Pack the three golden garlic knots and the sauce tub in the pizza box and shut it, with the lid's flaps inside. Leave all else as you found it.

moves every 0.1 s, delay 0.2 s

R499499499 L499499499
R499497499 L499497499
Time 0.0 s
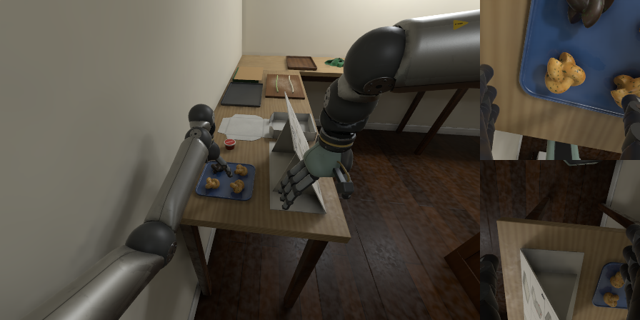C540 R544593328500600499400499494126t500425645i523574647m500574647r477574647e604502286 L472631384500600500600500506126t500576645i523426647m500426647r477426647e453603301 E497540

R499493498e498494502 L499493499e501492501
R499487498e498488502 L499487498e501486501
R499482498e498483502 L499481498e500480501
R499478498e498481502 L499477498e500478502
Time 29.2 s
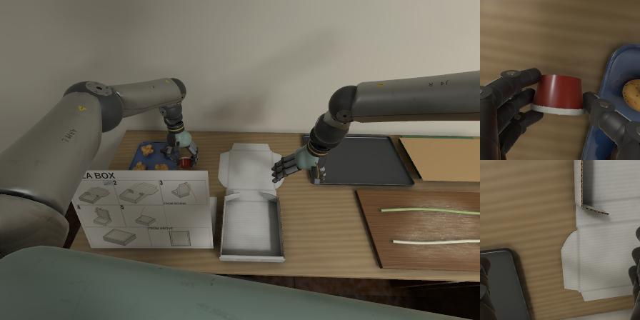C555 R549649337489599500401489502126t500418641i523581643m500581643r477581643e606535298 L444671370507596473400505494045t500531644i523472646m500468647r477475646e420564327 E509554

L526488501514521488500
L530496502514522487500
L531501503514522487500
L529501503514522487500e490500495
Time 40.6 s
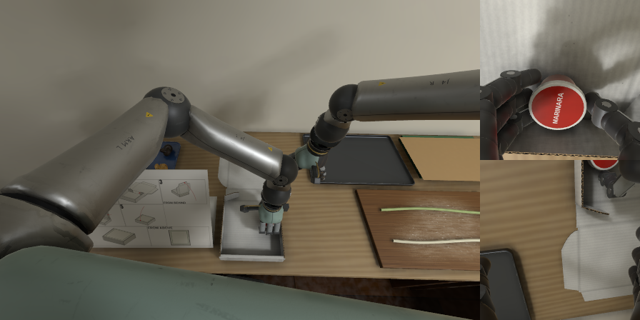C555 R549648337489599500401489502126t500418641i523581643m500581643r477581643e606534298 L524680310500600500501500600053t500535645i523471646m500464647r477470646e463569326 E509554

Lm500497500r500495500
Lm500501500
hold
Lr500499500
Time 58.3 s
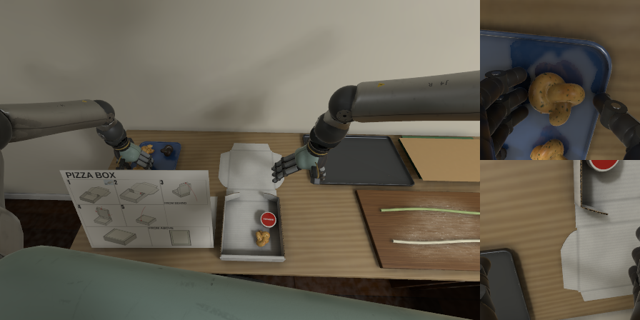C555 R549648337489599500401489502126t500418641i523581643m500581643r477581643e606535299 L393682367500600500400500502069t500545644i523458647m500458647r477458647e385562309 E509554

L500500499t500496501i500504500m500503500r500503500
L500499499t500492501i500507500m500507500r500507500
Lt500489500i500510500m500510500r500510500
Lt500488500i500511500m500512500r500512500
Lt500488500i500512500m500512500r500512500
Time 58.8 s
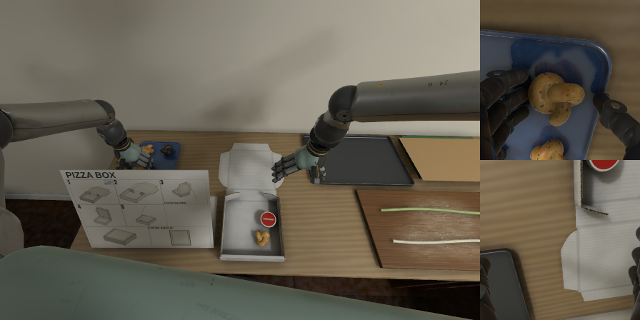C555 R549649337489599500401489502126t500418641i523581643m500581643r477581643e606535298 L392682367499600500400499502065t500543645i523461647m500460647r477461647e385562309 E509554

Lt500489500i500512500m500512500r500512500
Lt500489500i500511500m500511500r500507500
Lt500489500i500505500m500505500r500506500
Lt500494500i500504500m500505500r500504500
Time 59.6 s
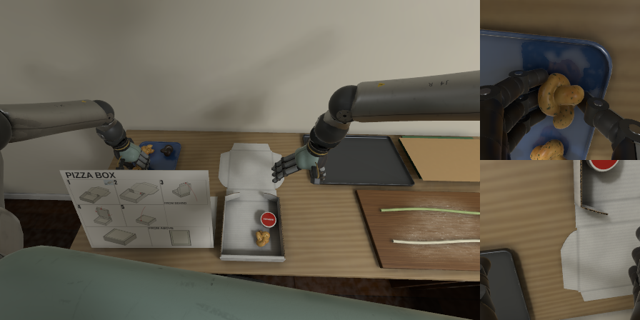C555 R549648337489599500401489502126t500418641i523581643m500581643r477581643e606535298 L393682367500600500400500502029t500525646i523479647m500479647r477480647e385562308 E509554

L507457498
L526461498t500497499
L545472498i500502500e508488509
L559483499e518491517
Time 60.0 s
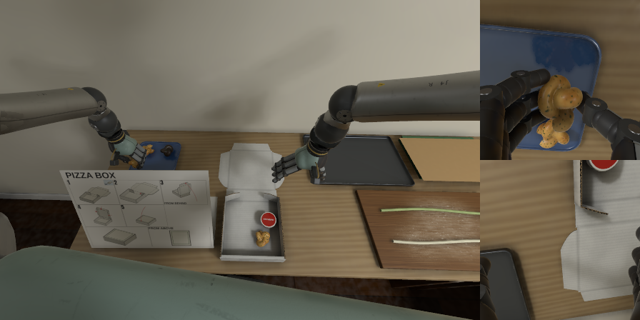C555 R549648337489599500401489502126t500418641i523581643m500581643r477581643e606535298 L394669367500600500400500502024t500522644i523481646m500481647r477481646e381555305 E509554

L565492500
L567496500
L567496499
L567496499
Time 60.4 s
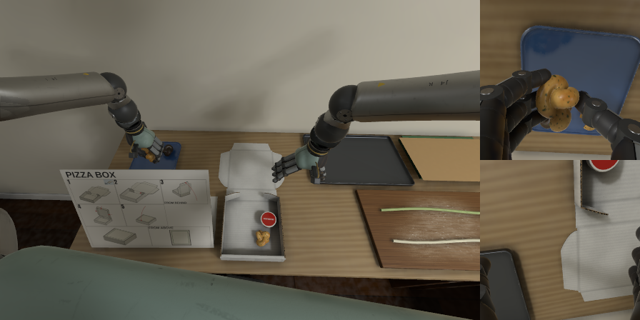C555 R549648337489599500401489502126t500418641i523581643m500581643r477581643e606535298 L421661367500600500400500502023t500522644i523482646m500481647r477482646e389552312 E509554

L566496498e540500523
L567496498
L567495497
L566497491
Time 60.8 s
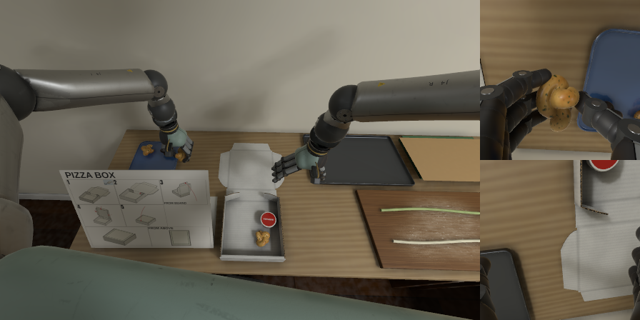C555 R549648337489599500401489502126t500418641i523581643m500581643r477581643e606535298 L450659367500600500400500502023t500522644i523483646m500481647r477482646e405552322 E509554

L564497483
L558498470e536503510
L551499459501500499500e528503507
L539500449e519505504
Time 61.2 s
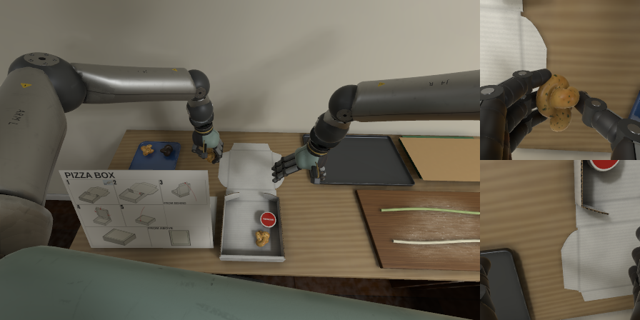C555 R549648337489599500401489502126t500418641i523581643m500581643r477581643e606535298 L477658362500600500400500502023t500522644i523483646m500481647r477482646e422554328 E509554

L529501441
L519502438
L515503435e511509501
L512503436e518498503
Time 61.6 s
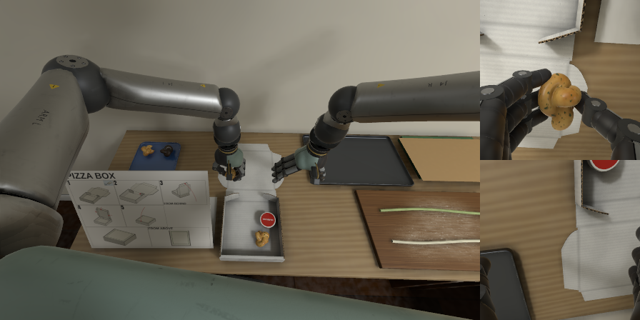C555 R549649337489599500401489502126t500418641i523581643m500581643r477581643e606535298 L493660339500600501400500502023t500522644i523483646m500481647r477482646e427558329 E509554

L511504434e525499503
L511505434e528507502
L511508437e536505501
L507520453e533510499
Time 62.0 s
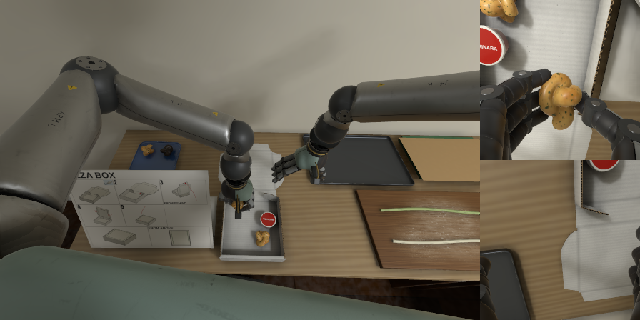C555 R549648337489599500401489502126t500418641i523581643m500581643r477581643e606535298 L498660315500600501400500502023t500522644i523483646m500481647r477482646e434557330 E509554

L503532472499500500500e519524496
L500538488e503535494
L498538496
L498530499
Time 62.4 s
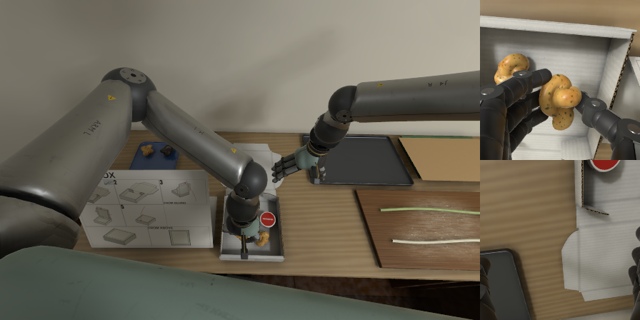C555 R549649337489599500401489502126t500418641i523581643m500581643r477581643e605535299 L501671294500600500400500502022t500522644i523483646m500481647r477482646e447568330 E509554

L499518500
L500508499
hold
hold
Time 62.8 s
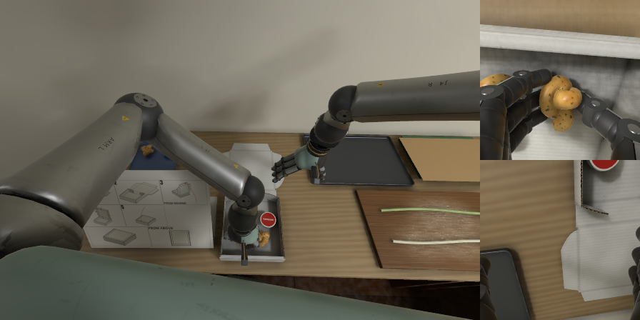C555 R549649337489599500401489502126t500418641i523581643m500581643r477581643e606535298 L502683293500600500400500502022t500522644i523483646m500481647r477482646e447575327 E509554

hold
hold
Lt500502500i500496500m500497500r500496500
Lt500510501i500488501m500489500r500489501
Lt500515501i500483501m500484500r500484501
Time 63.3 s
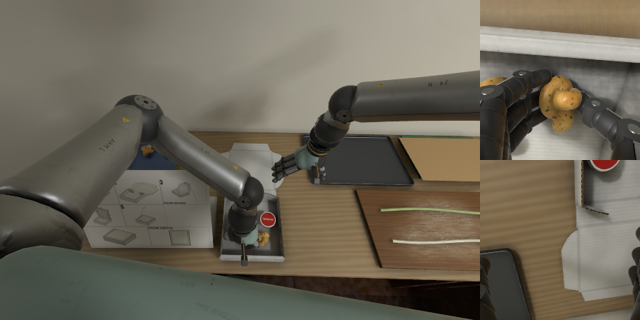C555 R549649337489599500401489502126t500418641i523581643m500581643r477581643e606535298 L502683293500600500400500502022t500522644i523483646m500481647r477482646e446575328 E509554

Lt500514500i500485500m500486500r500486500
Lt500509500
hold
hold
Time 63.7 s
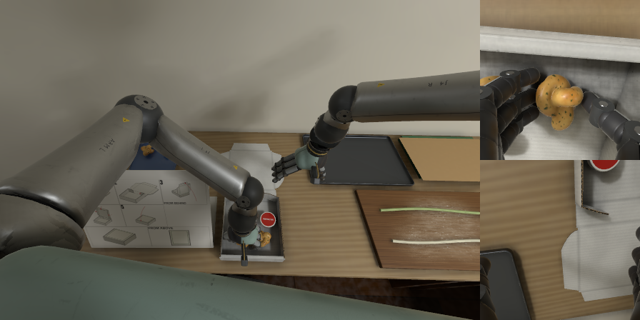C555 R549649337489599500401489502126t500418641i523581643m500581643r477581643e606535298 L502683293500600500400500502050t500534645i523467647m500467647r477467647e446575328 E509554

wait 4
L499498499
L499492499
L499483499
L500469499
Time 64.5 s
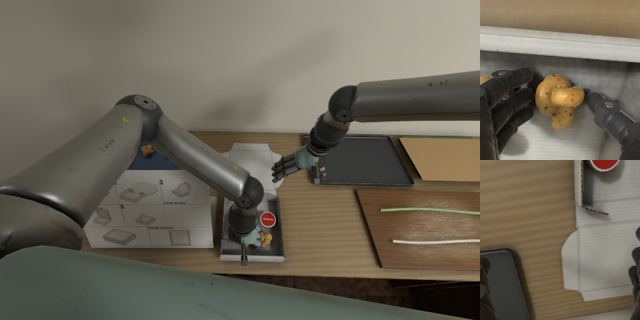C555 R549649337489599500401489502126t500418641i523581643m500581643r477581643e606535298 L502682293500600500400500502054t500537645i523464647m500465647r477465647e446575328 E509554

L500458502
L497457515501500500500e490466506
L493464531e481467504
L491478547501500501500e475476502
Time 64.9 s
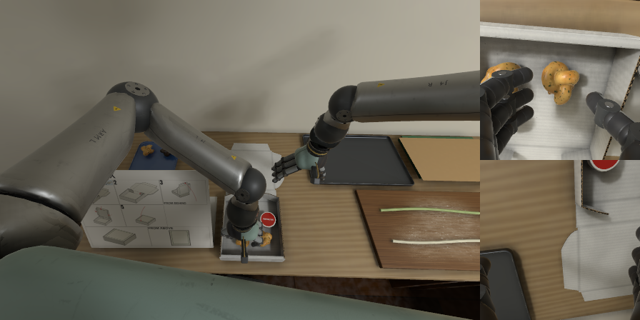C555 R549649337489599500401489502126t500418641i523581643m500581643r477581643e606535298 L501668295501600500400501502055t500537645i523464647m500465647r477464646e444563330 E509554

L489490560502500500500e471483500
L487495565502500500500e475486499
Re499503501 L487496565502500500500e481489498
L487495563503500500500e486493498
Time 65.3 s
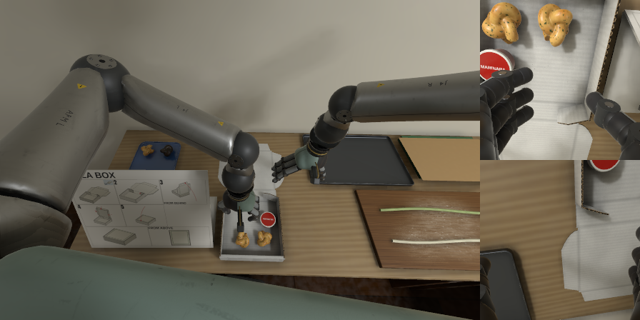C555 R549648337489599500401489502126t500418641i523581643m500581643r477581643e606535298 L498659318500600503400500502055t500537645i523464647m500465647r477464646e433554331 E509554

L485496561503500500500e490493499
L478497559503500500500e490495498
L471496557503499500500e486496498
L460497552e481497497
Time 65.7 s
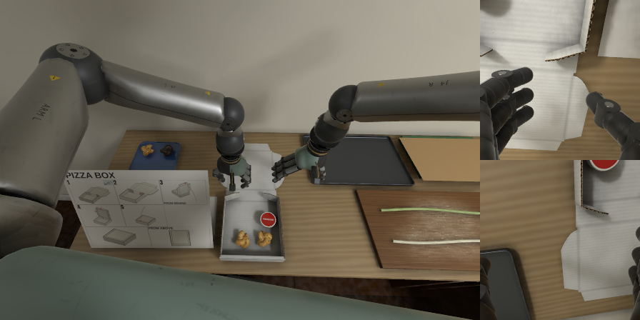C555 R549648337489599500401489502126t500418641i523581643m500581643r477581643e606535298 L492658346500600505400500502055t500537645i523464647m500465647r477464646e427550330 E509554

L453498544502500500500e477497495
L448499533503500500500e472496493
L443500525
L439500519502500500500
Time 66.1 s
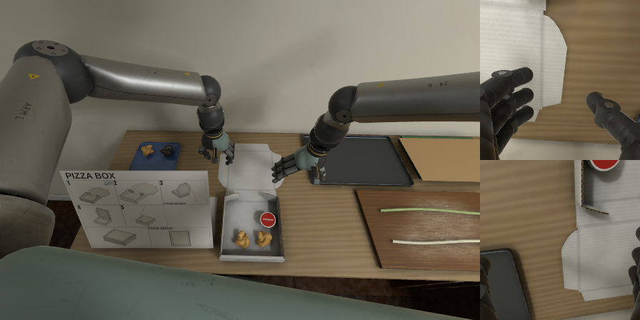C555 R549649337489599500401489502126t500418641i523581643m500581643r477581643e606535298 L476658366500600508400500502055t500537645i523464647m500465647r477464646e420549328 E509554

L438501514
L437500512502500500500e470498485
L437500511
L438500511
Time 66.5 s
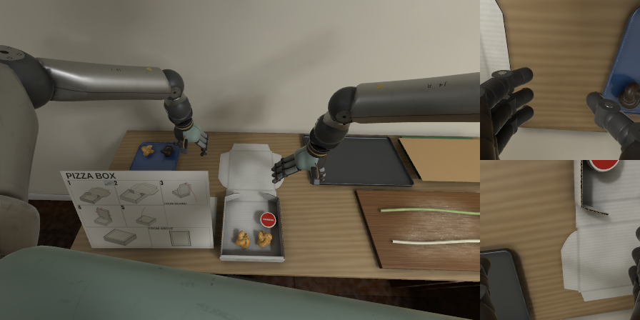C555 R549649337489599500401489502126t500418641i523581643m500581643r477581643e606536298 L451659375500599510400500502055t500537645i523464647m500465647r477464646e404549322 E509554

L439501511501500500500
L437501511
L438501510502500501500
L437501510
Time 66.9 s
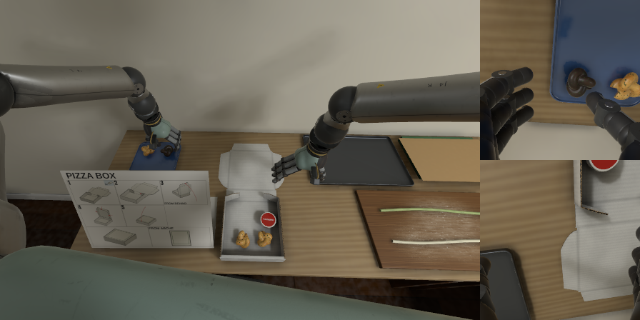C555 R549649337489599500401489502126t500418641i523581643m500581643r477581643e606536298 L423659381501599512400501502055t500537645i523464647m500465647r477464646e392549315 E509554

L442500510e495512497
L466498506501500500500
L489499501
hold
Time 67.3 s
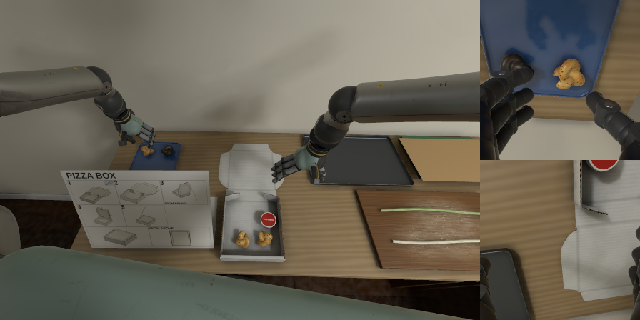C555 R549649337489599500401489502126t500418641i523581643m500581643r477581643e607535298 L394660387501599513400500502055t500537645i523464647m500465647r477464646e387552310 E509554

hold
hold
hold
L501498498
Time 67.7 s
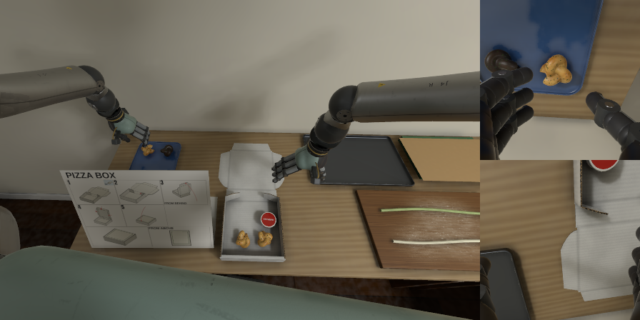C555 R549649337489599500401489502126t500418641i523581643m500581643r477581643e607535298 L393660387501599514400500502055t500537645i523464647m500465647r477464646e386552310 E509554

L503498498
hold
hold
hold
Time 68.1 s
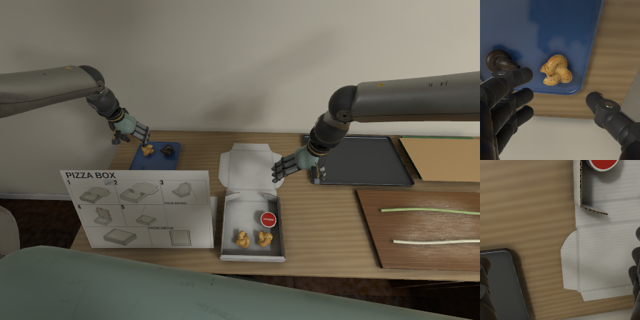C555 R549649337489599500401489502126t500418641i523581643m500581643r477581643e607535298 L394660387501599514400500502055t500537645i523464647m500465647r477464646e386552310 E509554

L502512505500493500500t500503500i500497500m500497500r500497500
L502526510500486500500t500505500i500495500m500495500r500495500
L503532511500486500500t500505500
L502531509500489500500
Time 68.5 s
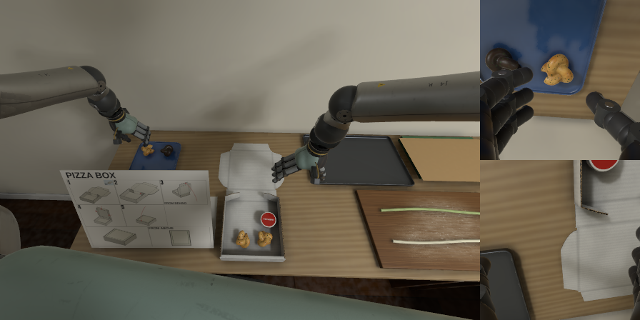C555 R549648337489599500401489502126t500418641i523581643m500581643r477581643e607535298 L394662388500599514400500498055t500537645i523464647m500464647r477464646e388554312 E509554

L502527504501494500500i500499500
L501523499
L500517497
L501512498
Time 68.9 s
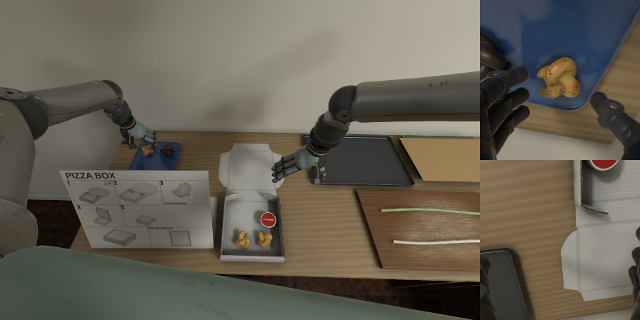C555 R549649337489599500401489502126t500418641i523581643m500581643r477581643e606535298 L394677392498599513402501481064t500541645i523460647m500460647r477460646e398566317 E509554

L501506499
hold
hold
hold
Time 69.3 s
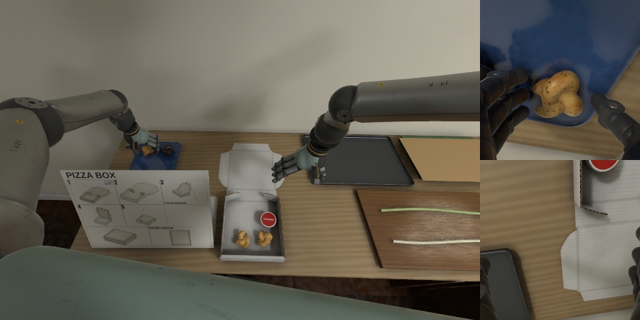C555 R549648337489599500401489502126t500418641i523581643m500581643r477581643e607535298 L394682392498599514402501481064t500542645i523460647m500460647r477460646e400569318 E509554

hold
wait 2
L501498497
hold
hold
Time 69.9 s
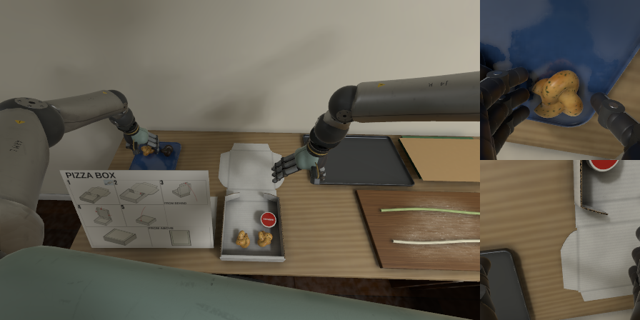C555 R549649337489599500401489502126t500418641i523581643m500581643r477581643e606535298 L394682392498599514402501481064t500542645i523460647m500460647r477460646e400569317 E509554

hold
Lt500496500i500503500m500503500r500504500
Lt500493500i500507500m500507500r500507500
Lt500490500i500510500m500510500r500510500
Lt500488500i500512500m500512500r500511500
Lt500488500i500512500m500512500r500512500
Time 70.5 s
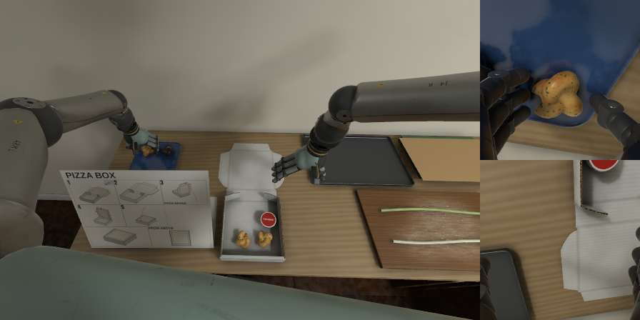C555 R549649337489599500401489502126t500418641i523581643m500581643r477581643e606535298 L394682392498599514402501481057t500538645i523464647m500464647r477464647e400569317 E509554

Lt500488500i500512500m500512500r500512500
Lt500497500i500501500m500502500r500501500
Lt500496499i500502499m500503499r500502499
Lt500496499i500502500m500503499r500502500
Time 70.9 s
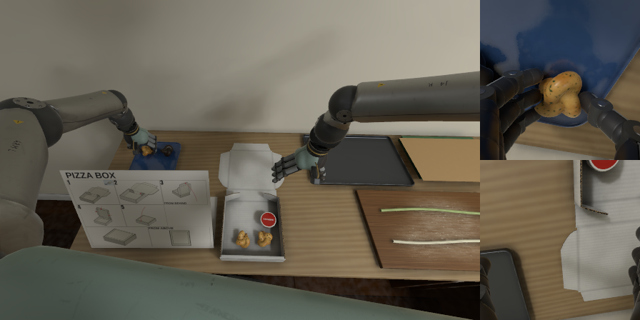C555 R549649337489599500401489502126t500418641i523581643m500581643r477581643e606535298 L394682392498599514402501481032t500526645i523477647m500476647r477477647e400569317 E509554

hold
Li500502500r500502500
hold
Lt500497500i500501500m500503500r500501500
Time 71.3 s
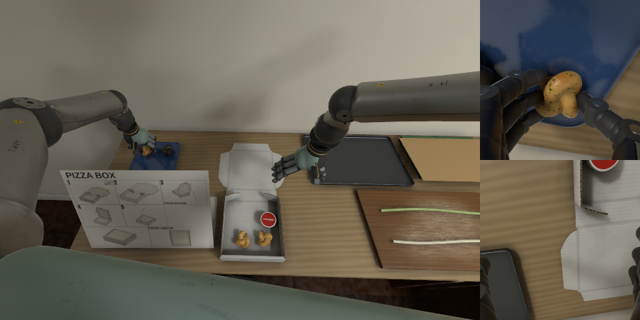C555 R549649337489599500401489502126t500418641i523581643m500581643r477581643e606535298 L394682392498599514402501481028t500523645i523479647m500477647r477479646e400569317 E509554

hold
L501493498i500501500
L501485498t500497499m500503499r500502499
L501472498i500502499m500503499
L503458498
L516457494499500500500e492471500
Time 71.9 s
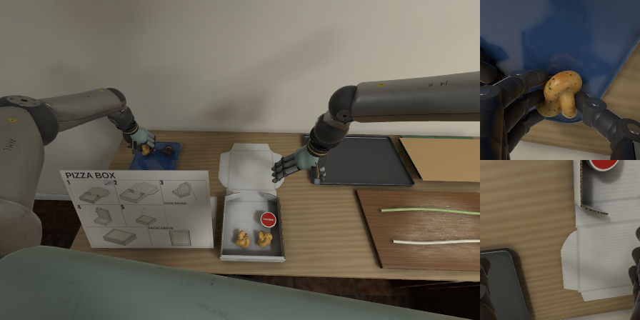C555 R549649337489599500401489502126t500418641i523581643m500581643r477581643e606535298 L394678392498599514402501481025t500522645i523480647m500479647r477480646e396565316 E509554

L538467488498502500500i500501500r500501500
L555479485497504500500
L563490483497504500500
L566495483497504500500
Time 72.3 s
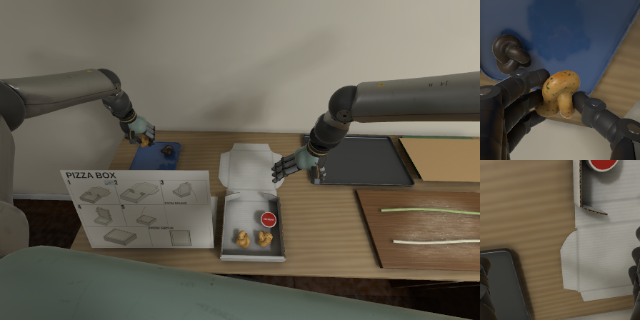C555 R549649337489599500401489502126t500418641i523581643m500581643r477581643e607535298 L405662389498599513401500483024t500521644i523481646m500479646r477481646e393554315 E509554

L566496482497504500500
L566496482497504500500e528499516
L565496482497504499500e531499517
L567496482497504499500e536500518
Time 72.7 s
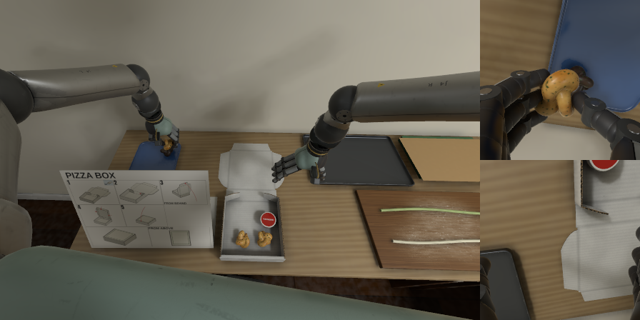C555 R549649337489599500401489502126t500418641i523581643m500581643r477581643e606535298 L433660382499600509401500489024t500521644i523481646m500479646r477481646e400553320 E509554

L567496481497504500500
L565496478497504500500
L561497474497504500500
L557498467498503500500
